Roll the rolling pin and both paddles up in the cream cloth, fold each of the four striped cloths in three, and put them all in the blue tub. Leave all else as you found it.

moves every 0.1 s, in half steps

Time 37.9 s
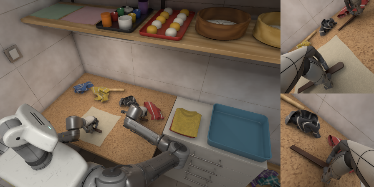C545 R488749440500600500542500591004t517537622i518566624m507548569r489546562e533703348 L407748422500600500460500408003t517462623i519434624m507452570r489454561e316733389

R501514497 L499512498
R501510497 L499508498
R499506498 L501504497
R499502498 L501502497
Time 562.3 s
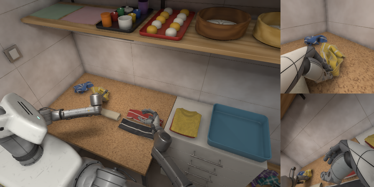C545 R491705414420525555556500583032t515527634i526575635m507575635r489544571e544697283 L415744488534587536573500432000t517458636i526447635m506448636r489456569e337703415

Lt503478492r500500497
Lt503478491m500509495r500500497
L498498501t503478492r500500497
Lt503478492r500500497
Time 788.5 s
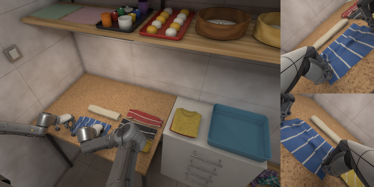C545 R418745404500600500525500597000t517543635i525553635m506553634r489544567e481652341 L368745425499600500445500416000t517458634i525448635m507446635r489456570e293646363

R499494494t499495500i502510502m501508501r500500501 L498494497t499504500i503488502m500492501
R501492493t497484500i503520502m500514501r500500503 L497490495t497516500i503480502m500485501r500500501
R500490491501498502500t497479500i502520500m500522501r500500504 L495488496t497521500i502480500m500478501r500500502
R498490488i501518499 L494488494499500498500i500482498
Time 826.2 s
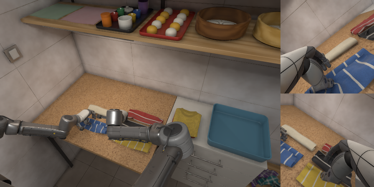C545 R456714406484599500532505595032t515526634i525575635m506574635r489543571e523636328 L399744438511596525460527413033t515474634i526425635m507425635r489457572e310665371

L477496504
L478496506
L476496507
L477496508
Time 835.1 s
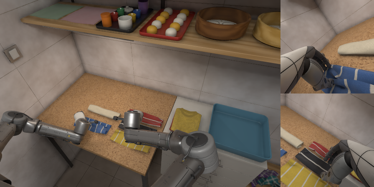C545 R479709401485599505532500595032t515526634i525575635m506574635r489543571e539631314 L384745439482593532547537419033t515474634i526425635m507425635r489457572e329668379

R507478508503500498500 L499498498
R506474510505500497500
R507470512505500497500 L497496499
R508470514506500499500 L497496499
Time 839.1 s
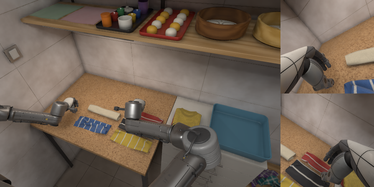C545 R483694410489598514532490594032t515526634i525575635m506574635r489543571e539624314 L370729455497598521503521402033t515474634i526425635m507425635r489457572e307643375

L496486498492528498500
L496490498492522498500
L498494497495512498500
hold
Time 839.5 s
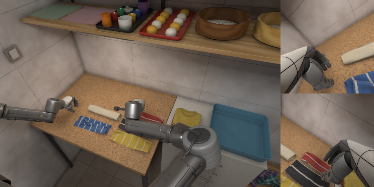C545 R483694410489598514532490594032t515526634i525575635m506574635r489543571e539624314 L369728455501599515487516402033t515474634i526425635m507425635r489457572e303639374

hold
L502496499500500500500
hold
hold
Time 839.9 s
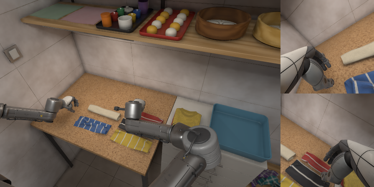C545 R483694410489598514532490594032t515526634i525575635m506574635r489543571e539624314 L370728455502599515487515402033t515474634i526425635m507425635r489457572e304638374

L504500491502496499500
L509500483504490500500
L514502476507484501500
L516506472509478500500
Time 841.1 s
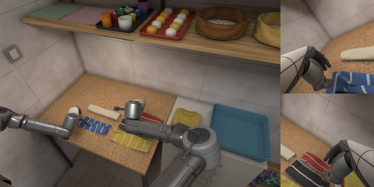C545 R483694410489598514532490594032t515526634i525575635m506574635r489543571e539624314 L381735439489595530534532412033t515474634i526425635m507425635r489457572e316657378

L528522468508470507500e565552514
L523524476507476505500
L514526488504486502500
L505532493
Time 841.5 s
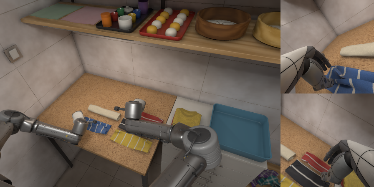C545 R483694410489598514532490594032t515526634i525575635m506574635r489543571e539624314 L384739435482593532546537419033t515474634i526425635m507425635r489457572e326666379

L497528499500498500500
L496524498
L499512498
hold
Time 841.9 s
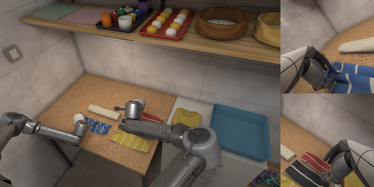C545 R483694410489598514532490594032t515526634i525575635m506574635r489543571e539624314 L384745436482593532546537419033t515474634i526425635m507425635r489457572e328669378

hold
hold
L497498499
L495498503
L490498506
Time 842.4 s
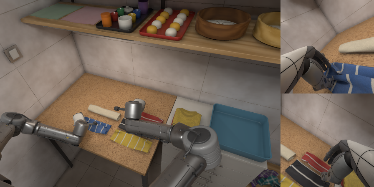C545 R483694410489598514532490594032t515526634i525575635m506574635r489543571e539624314 L383745436482593532546537419033t515474634i526425635m507425635r489457572e327669378

L489498509
L486498508e499492503
L486498508
L485498506
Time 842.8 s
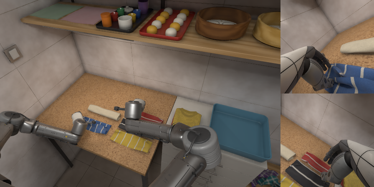C545 R483694410489598514532490594032t515526634i525575635m506574635r489543571e539624314 L380745438482593532546537419033t515474634i526425635m507425635r489457572e326667378

L482498505501500502500
L481496506
L482496505
L483496507
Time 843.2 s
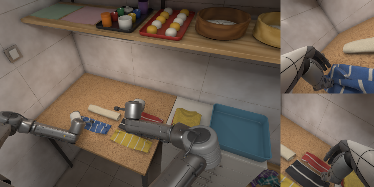C545 R483694410489598514532490594032t515526634i525575635m506574635r489543571e539624314 L377745440481593532546537420033t515474634i526425635m507425635r489457572e324667378

L482496505
L482496505
L484496504
L484496504
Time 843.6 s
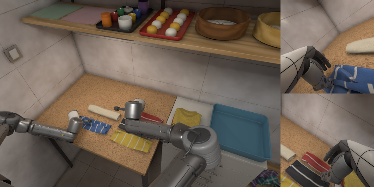C545 R483694410489598514532490594032t515526634i525575635m506574635r489543571e539624314 L373744442481593532546537420033t515474634i526425635m507425635r489457572e321665377

L486496503
L488496502e498492504
L491496500
hold
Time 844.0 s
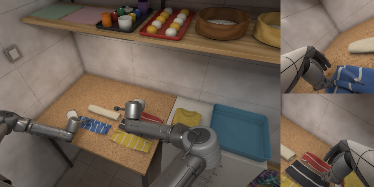C545 R483695410489598514532490594032t515526634i525575635m506574635r489543571e539624314 L370744443481593532546537419033t515474634i526425635m507425635r489457572e320664377

hold
hold
L503498501
L505500504
L508500509
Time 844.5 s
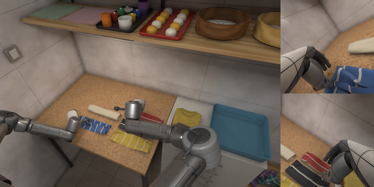C545 R483694410489598514532490594032t515526634i525575635m506574635r489543571e539624314 L371745444481593532546537419033t515474634i526425635m507425635r489457572e320664377

L508500514499502498500
L509498516
L507496517
L510496517
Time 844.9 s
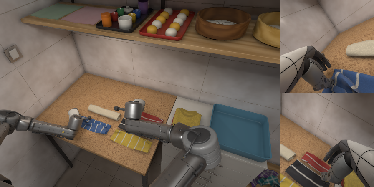C545 R483694410489598514532490594032t515526634i525575635m506574635r489543571e539624314 L372745447482593532546536419033t515474634i526425635m507425635r489457572e322664378

L509496520
L508494518
L505492518
L505488513
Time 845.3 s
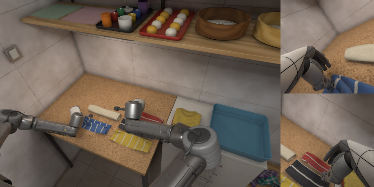C545 R483694410489598514532490594032t515526634i525575635m506574635r489543571e539624314 L374744452482593532546536419033t515474634i526425635m507425635r489457572e324665379

L503484510
L500478509e507486508
L499474507
L498474504
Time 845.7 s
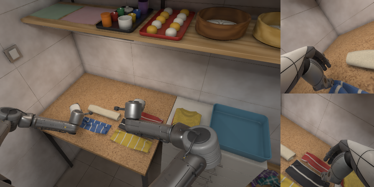C545 R483694410489598514532490594032t515526634i525575635m506574635r489543571e539624314 L374740454482593532546537419033t515474634i526425635m507425635r489457572e325662380

L496476500500502500500
L495476498500504500500
L495478496497508499500
L493478495496514500500
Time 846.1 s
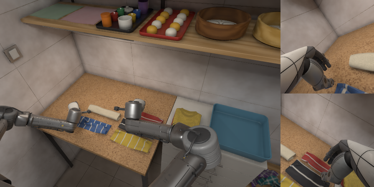C545 R483694410489598514532490594032t515526634i525575635m506574635r489543571e539624314 L373736454484594531542535417033t515474634i526425635m507425635r489457572e321659380

L493478495495518498500
L490478494492520498500
L491478492492524498500
L490478490490528499500e466456492
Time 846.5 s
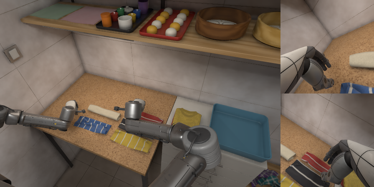C545 R483694410489598514532490594032t515526634i525575635m506574635r489543571e539624314 L371732453489595529529531409033t515474634i526425635m507425635r489457572e314653378

L489480488489532497500e460456486
L488478486486534496500e458456482
L486480483486536496500e459458480
L484480484487536498500
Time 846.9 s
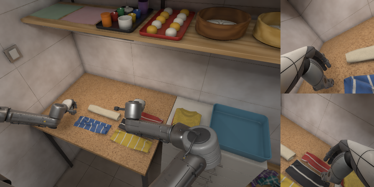C545 R483694410489598514532490594032t515526634i525575635m506574635r489543571e539624314 L369729450497598521506522403033t515474634i526425635m507425635r489457572e305643374

L485482486489534497500
L489486488489528497500
L491490489492522498500
L496492493496512498500
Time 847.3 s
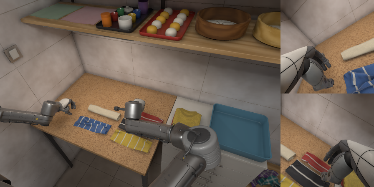C545 R483694410489598514532490594032t515526634i525575635m506574635r489543571e539624314 L367726448501599516489516402033t515474634i526425635m507425635r489457572e299636371

hold
L501498497
L501498497500500500500
L502498495t500497500i500501500m500501500
L507502489498500501500t501494500i500504500m500505500
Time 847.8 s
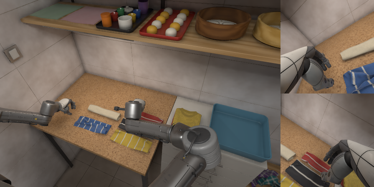C545 R483694410489598514532490594032t515526634i525575635m506574635r489543571e539624314 L367726448502599515487515402031t515472634i526426635m507426635r489457572e299636370

L519506480498498501500
L532514471496496500500t501495500i500504500m500505500
L538522462494494501500t501495500i500504500m500505500
L537528463i500504500m500505500
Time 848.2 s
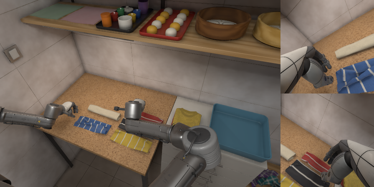C545 R483694410489598514532490594032t515526634i525575635m506574635r489543571e539624314 L373730442501599512490512401018t516466634i526431635m507433635r489457572e301639372

L530532467497496502500t501495500i500504500m500505500e525526516
L523534476t501495500i500504500m500505500e525522516
L518536483497498499500i500504500m500505500e519528510
L507540489t501496500i500504500m500505500e518530508
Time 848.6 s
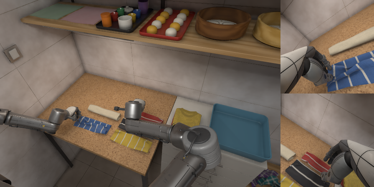C545 R483694410489598514532490594032t515526634i525575635m506574635r489543571e539624314 L377738437501600510492510401007t517460634i526436635m507439635r489457572e305644374

L503542494t501496500i500504500m500505500e516534505
L501534497t501496500i500505500m500505500
L501524497t501496500i500505500m500504500
L501512497i500505500
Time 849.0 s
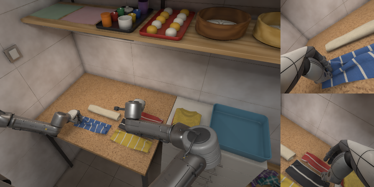C545 R483694410489598514532490594032t515526634i525575635m506574635r489543571e539624314 L377745437501600509492510401000t517456635i526442635m507444635r489457572e306649374

Lt501496500i500505500m500504500
Lt501495500i500505500m500505500
Li499506499
Lt501494498i499504499m499503498r500500499
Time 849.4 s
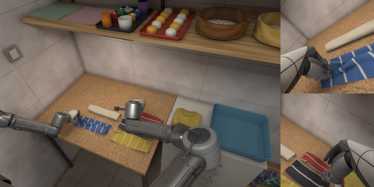C545 R483694410489598514532490594032t515526634i525575635m506574635r489543571e539624314 L377745437501600510492510401000t517455636i526445636m507447637r489457572e307650374

Lt502487496i498506498m499507497r500500498
Lt502481493i497509497m499509495r500500497
Lt502479492i497510496m499510495r500500497
Lt502479492r500500497
Lt502480492r500500497
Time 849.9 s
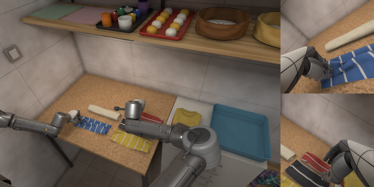C545 R483694410489598514532490594032t515526634i525575635m506574635r489543571e539624314 L377745437501600510492510401000t518453635i527446636m508448636r489456568e307650374

Lt502480492m498509495r500500497
Lt502480493r500499497
Lt502480493r500499497
Lt502480492r500499497
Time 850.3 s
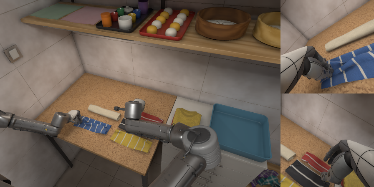C545 R483694410489598514532490594032t515526634i525575635m506574635r489543571e539624314 L377745437501600510492510401000t518453635i527446636m507448636r489456564e307650374

Lt502481492r500499497
Lt502481492
Lt502481492r500499498
Lt502481493r500499499
L501494497t502481493
